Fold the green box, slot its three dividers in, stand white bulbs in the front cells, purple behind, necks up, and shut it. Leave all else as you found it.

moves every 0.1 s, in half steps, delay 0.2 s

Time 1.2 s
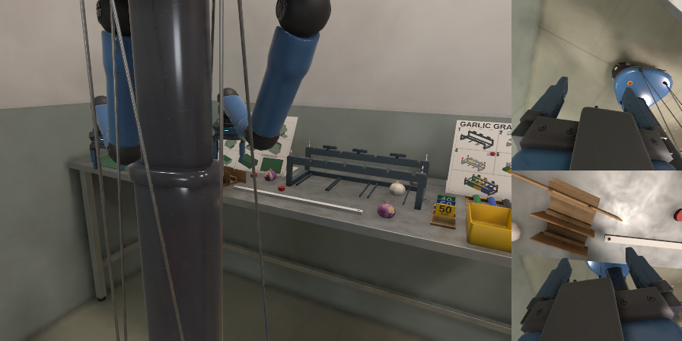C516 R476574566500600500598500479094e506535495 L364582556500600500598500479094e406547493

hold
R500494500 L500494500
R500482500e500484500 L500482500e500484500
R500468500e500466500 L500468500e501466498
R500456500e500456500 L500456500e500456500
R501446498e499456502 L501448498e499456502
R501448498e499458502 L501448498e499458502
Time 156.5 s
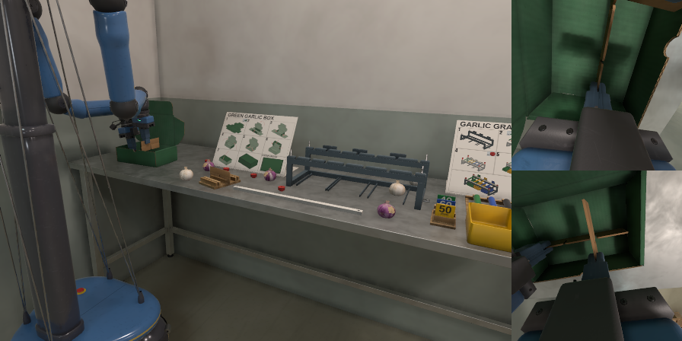C516 R368579657504600509591500458002e377524573 L345593674516599493458500409002e293525612

R500526500
R500524500
R500524500
R500526500
R500528500
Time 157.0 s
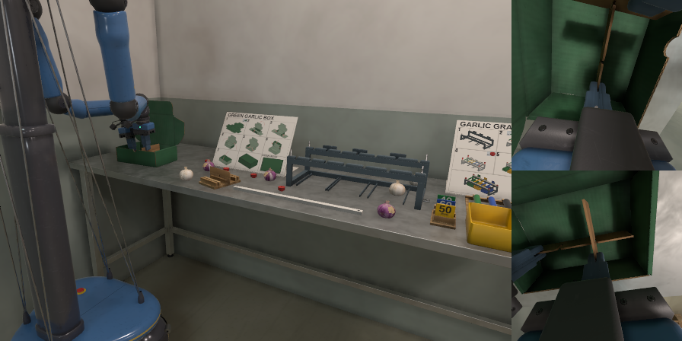C516 R368586657504599509591500458002e377524573 L345593674516599493458500409002e293525612

R500532500
R500542500
R503544501
R504542503
hold
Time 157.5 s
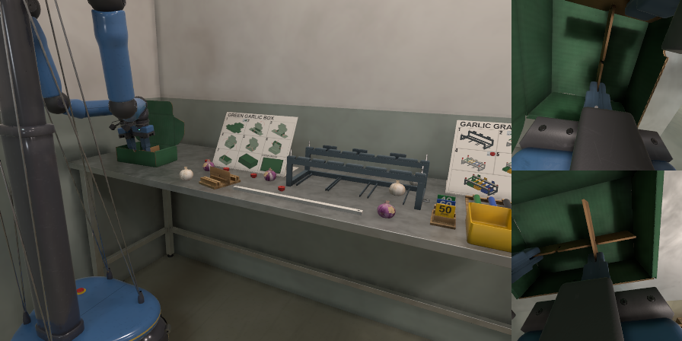C516 R368588656506599511590500457002e377524572 L345593674516599495458502409002e293525612

hold
R504526503
R503516501
R502506499
R501498497
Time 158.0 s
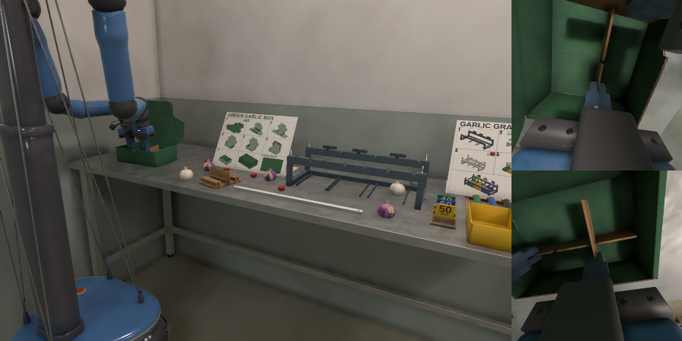C516 R368588656505599510590500457002e377525572 L345593674516599494458501409002e292525612

R500496496
hold
R501498497502500499500
hold
hold
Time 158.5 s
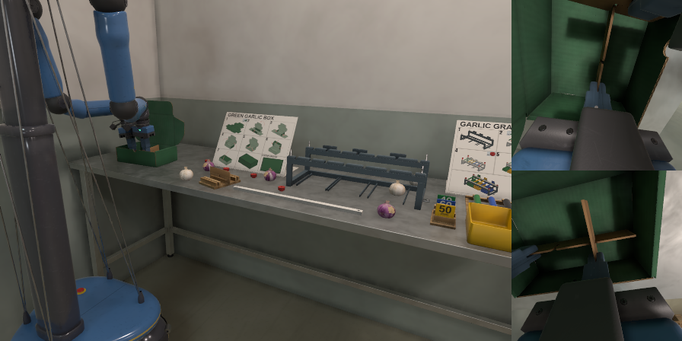C516 R368588655504599509591500458002e378525571 L345593674515599493458500409002e293525612

R499498503493500503500
R500496504487500506500
R501500502491500504500
R500504500
R500508500
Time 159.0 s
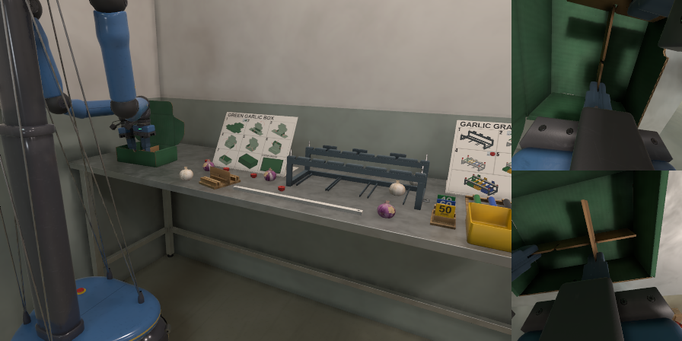C516 R368588656501600503591500458002e378524575 L345593674515599493458500409002e293525612

R499510498
R499514498
R500514500
R500512500
R500510500
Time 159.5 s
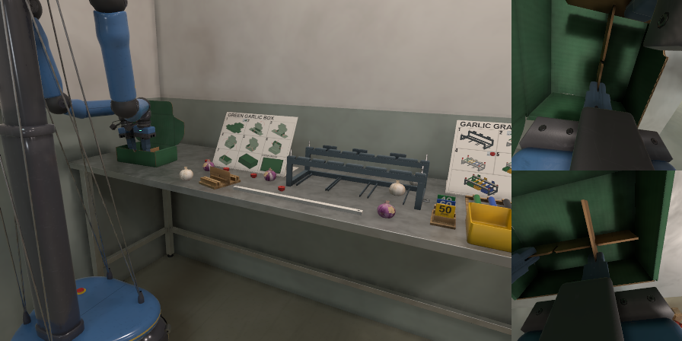C516 R368590656502600504591500458002e378524575 L345593674515599493457500410002e293525612

R500510500
R500510500
R500508500
R500506500
hold
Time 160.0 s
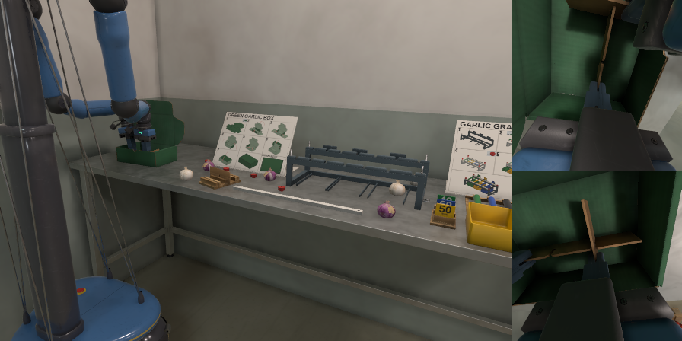C516 R368593656502600504591500458002e377524575 L345593674515599493457500410002e293525612

hold
R500500500 L500500500
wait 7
R500500500500500500516 L500500500500500500516
hold
hold
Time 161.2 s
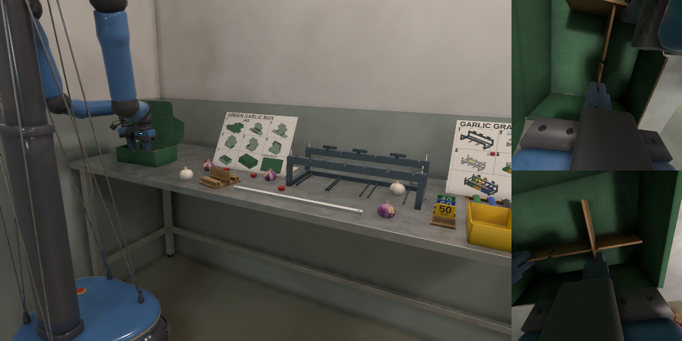C516 R368593656501600503591500458002e377524576 L345593674515599492457500410002e293525612

hold
hold
hold
R500492500 L500492500
R499470498 L500470500
